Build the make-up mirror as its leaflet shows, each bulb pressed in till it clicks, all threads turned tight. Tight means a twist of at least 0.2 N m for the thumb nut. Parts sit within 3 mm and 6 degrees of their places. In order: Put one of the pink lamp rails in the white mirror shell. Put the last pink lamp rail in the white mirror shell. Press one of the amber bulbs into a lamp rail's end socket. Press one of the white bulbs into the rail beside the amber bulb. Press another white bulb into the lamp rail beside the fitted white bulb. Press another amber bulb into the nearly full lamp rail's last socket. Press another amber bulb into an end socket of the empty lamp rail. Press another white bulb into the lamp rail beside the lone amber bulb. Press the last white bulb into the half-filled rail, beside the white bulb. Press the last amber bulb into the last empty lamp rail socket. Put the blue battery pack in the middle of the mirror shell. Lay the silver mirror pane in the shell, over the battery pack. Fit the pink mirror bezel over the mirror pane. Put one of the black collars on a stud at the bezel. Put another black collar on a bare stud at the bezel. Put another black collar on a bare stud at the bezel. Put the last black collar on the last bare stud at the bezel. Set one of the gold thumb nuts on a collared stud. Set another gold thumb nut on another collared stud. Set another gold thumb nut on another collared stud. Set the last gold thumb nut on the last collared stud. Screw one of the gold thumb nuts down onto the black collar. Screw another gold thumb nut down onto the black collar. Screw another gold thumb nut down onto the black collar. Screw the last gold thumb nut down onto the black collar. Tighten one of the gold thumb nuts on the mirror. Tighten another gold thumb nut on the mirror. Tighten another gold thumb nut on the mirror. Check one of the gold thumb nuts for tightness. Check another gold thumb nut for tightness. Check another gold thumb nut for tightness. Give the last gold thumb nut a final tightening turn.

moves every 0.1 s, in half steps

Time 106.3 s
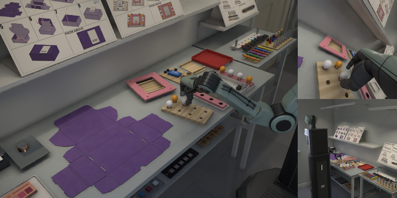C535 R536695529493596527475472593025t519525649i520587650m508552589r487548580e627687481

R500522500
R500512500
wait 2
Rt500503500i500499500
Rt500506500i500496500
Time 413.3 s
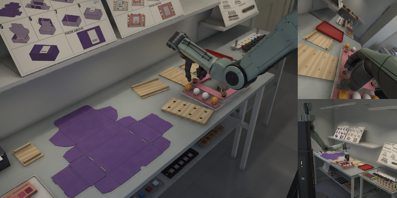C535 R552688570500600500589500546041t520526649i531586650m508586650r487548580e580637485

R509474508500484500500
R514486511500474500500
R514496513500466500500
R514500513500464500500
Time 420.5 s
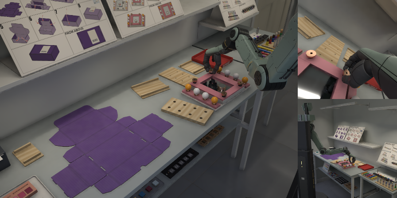C535 R578692594499600500442500581017t519538648i530574649m508574650r486550568e610643487

R498500500500538498500t504531488i498486495m499485493r500502499
R498498500500538498500
R498498500500538500500
R498500500500540500500m499484493
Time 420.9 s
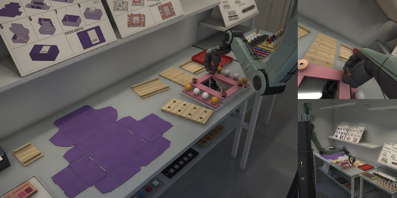C535 R578692594499600500468500595016t519538648i531574649m508574650r486552567e608645483

R498498500500540498500
R498498500500538498500
R498500500500538500500
R498498500500536500500
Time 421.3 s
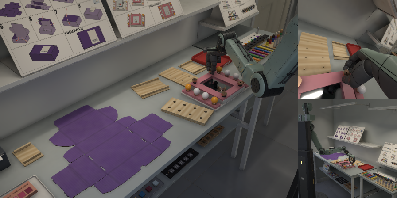C535 R578692594499600500497500600016t518538648i531573649m508574650r486552567e605646481

R500498500500524500500
hold
hold
R500498500500514498500
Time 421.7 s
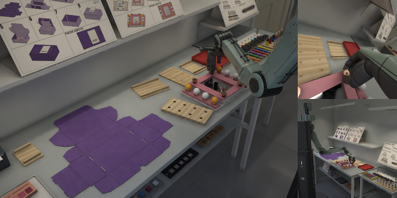C535 R578692594499600500507500600016t518538648i531573649m508574650r486552567e604645481

R500498500500526500500
R500498500500532500500
R500498500500532500500
R500498500500532500500t507531488
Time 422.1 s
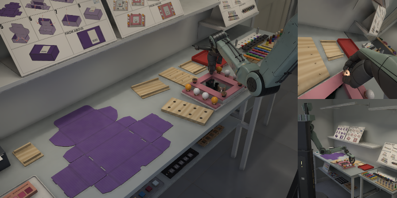C535 R578692594499600501529500596016t517538648i531573649m508574650r486552567e601645482

R500498500498530500500
R500498500498520498500
hold
hold
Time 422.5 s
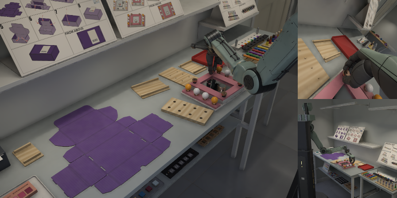C535 R578692594500600500542500591016t517538648i531573649m508574650r486552567e599643484

Rt509531488
hold
hold
hold
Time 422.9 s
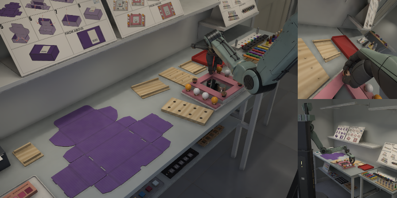C535 R578692594500600500542500591016t518538648i531573649m508574650r486552567e599643484

hold
R500498500500514500500
R500498500500528500500
R500498500500534500500
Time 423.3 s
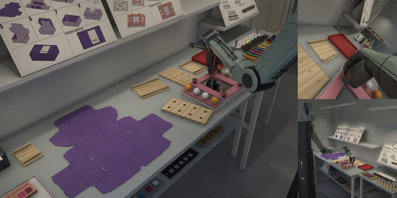C535 R578692594500600500554500584016t518538648i531573649m508574650r486552567e597642486

R500498500500534500500
R500498500500532500500
R500498500500530500500
R500498500500520500500t511531488i497486495m499483492
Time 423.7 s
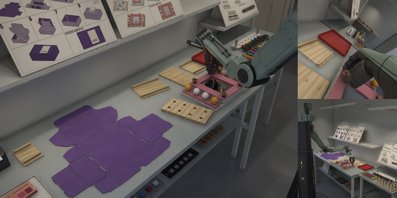C535 R578692594500600500571500570016t516539648i531573649m508574650r486552567e594639490

hold
hold
Rt509524492i497489496m499487495
Rt503508498i499496499m500496498
Rt499500500i500501500m500501500
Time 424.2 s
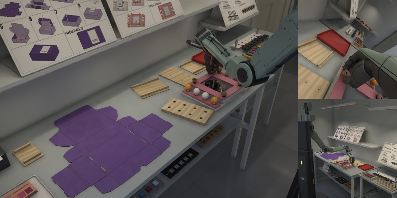C535 R578692594500600500572500570017t516537648i531574650m508575650r486552567e593639491

Rt500499500
Ri500501500
Rt501500500i500501500m500501500
Rt501498500i500503500m500503500
Rt502494500i499507500m500507500r500498503
